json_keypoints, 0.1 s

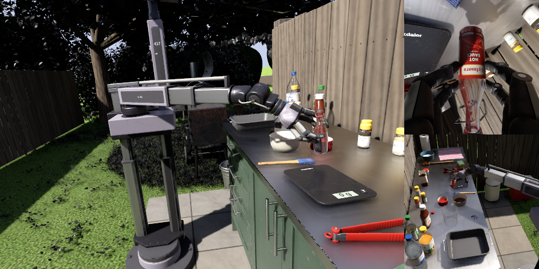R 670 735 133, 37 74 -56, -61 65 46, 36, tips 18 -25 146, 18 27 146, -18 25 146, -18 -24 146. Camera 1397 280 375, -96 7 -27, 9 99 -8
{"arm": {"points": [626.0, 645.7, 200.2, 687.4, 716.5, 120.3, 653.5, 752.7, 145.8], "thumb": [18.5, -24.6, 146.2], "index": [18.4, 27.2, 146.4], "middle": [-18.4, 25.1, 146.3], "ring": [-18.4, -24.1, 146.1]}}

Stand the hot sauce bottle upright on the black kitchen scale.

{"arm": {"points": [651.6, 634.0, 198.3, 720.0, 700.7, 122.8, 692.9, 729.3, 134.8], "thumb": [18.6, -6.7, 139.4], "index": [20.4, 1.2, 137.4], "middle": [-16.4, 2.0, 138.3], "ring": [-16.4, -1.2, 138.1]}}
